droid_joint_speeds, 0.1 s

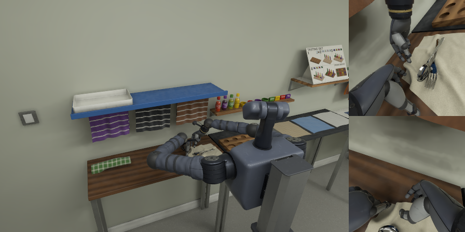R joints 76 7 -84 51 79 -56 53, 668 50 878, -31 42 -86, 95 3 -32, 20, tips 15 23 124, 15 71 125, 7 44 74, -9 40 66, -21 39 59. L joints 71 40 -84 91 63 -50 30, 602 122 865, -6 -6 -100, -88 47 3, 67, tips 15 12 123, 16 -97 126, 6 -43 74, -10 -40 66, -22 -39 59. Torso joints 682. Base. Camera -568 616 1816, 84 -29 -45, -32 -95 -1

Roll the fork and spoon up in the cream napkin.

[-0.01, -0.08, 0.00, -0.07, 0.03, -0.07, 0.01, 0.79, 0.000, 0.000, 0.000, 0.000, 0.000, 0.000, 0.000, 0.000, 0.000, 0.000, 0.000, 0.000, 0.000, 0.000, 0.000, 0.00, 0.00, 0.00, 0.00, 0.00, 0.00, 0.00, 0.32, 0.000, 0.000, 0.000, 0.000, 0.000, 0.000, 0.000, 0.000, 0.000, 0.000, 0.000, 0.000, 0.000, 0.000, 0.000, 0.000, 0.000, 0.000, 0.00]
